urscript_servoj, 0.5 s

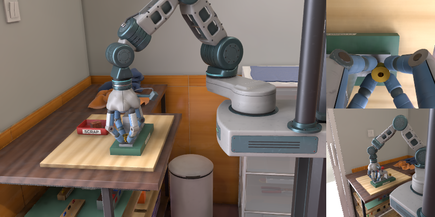R joints 53 -90 28 108 0 44 -6, 464 94 69, 0 0 -100, 73 68 0, 21, tips 0 -21 156, 21 0 156, 0 20 156, -19 0 156. Torso joints 564. Base. Camera 194 1112 502, 14 -94 -31, -99 -13 -4
servoj([0.9290, -1.5687, 0.4868, 1.8818, -0.0012, 0.7737, -0.1112])
rq_move(221)
set_thumb([0.000, -0.021, 0.156])
set_index([0.021, 0.000, 0.156])
set_middle([0.000, 0.020, 0.156])
set_ring([-0.019, 0.000, 0.156])
set_torso([0.564])
set_base([0.000, 0.000, 0.0000])

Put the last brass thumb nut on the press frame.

servoj([0.9291, -1.5689, 0.4864, 1.8824, -0.0017, 0.7752, -0.1107])
rq_move(189)
set_thumb([0.000, -0.029, 0.157])
set_index([0.029, 0.000, 0.157])
set_middle([0.000, 0.032, 0.157])
set_ring([-0.030, 0.000, 0.157])
set_base([0.000, 0.000, -0.0002])
